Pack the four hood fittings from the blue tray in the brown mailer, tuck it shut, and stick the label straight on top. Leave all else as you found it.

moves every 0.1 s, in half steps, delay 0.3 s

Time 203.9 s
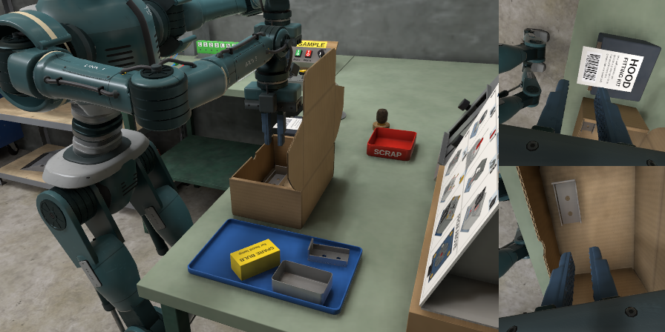C528 R506607470501600500595499470020e458557408 L514589540500600500591500458030e499550612

R447500385500472500500
R447500385500472500500
R453500383498470501500
R471502382499462503500
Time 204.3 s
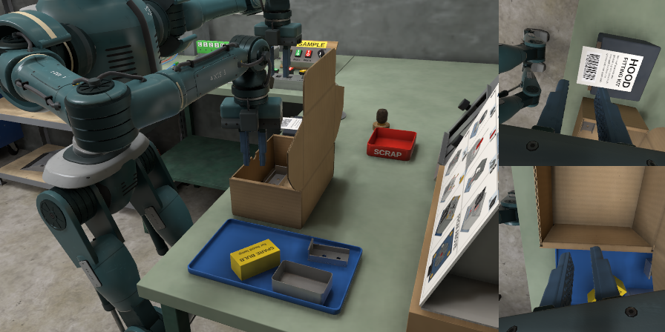C528 R494607446501600500600499490020e439556389 L514588540500600500591500458030e499550612

R494504382499450503500
R532510390498438501500
R567514402498428501500
R593516421500424500500
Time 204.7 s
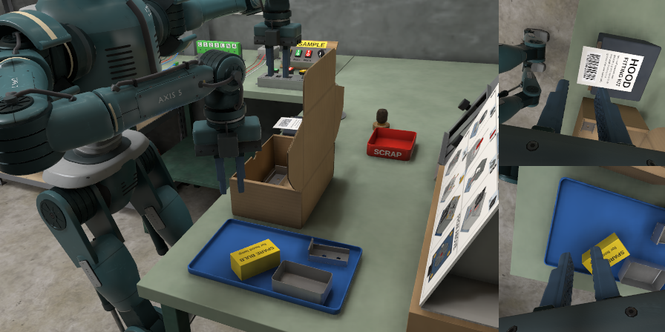C528 R486607420500600501599499517020e421556380 L514589540500600500591500458030e499550612

R607516441500424500500e580496536
R613518463497428499500
R614518483496432498500
R596520517499448498500
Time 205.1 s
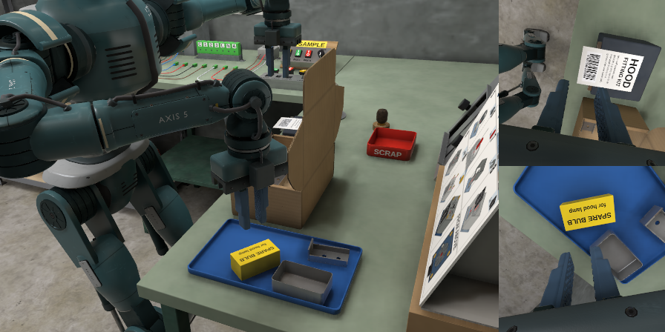C528 R502610400500600501577499564020e431557385 L514589540500600500591500458030e499550612

R579520546499464498500
R564520564499476498500
R553518569499484498500
R531510544499492498500
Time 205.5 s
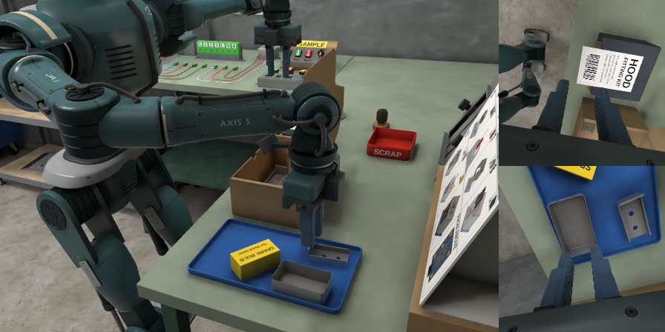C528 R523614399500600501543499590020e450558398 L514589540500600500591500458030e499550612

R512502516
hold
hold
hold
